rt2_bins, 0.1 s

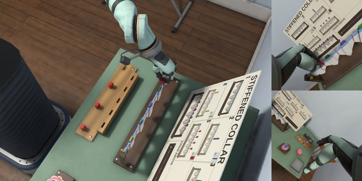R 469 -286 383, 0 0 -100, 100 0 0, 81, tips 13 -10 103, 18 89 104, 3 90 105. L 687 244 130, 4 -2 -100, -100 -3 -4, 0, tips 13 -31 104, 13 -49 105, 6 -38 53. Camera 819 -183 904, -22 40 -89, 88 48 0

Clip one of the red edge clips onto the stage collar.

0 128 128 128 128 128 128 0 128 128 128 128 128 128 128 128 128 128 128 128 128 128 128 255 127 138 132 126 119 132 128 128 128
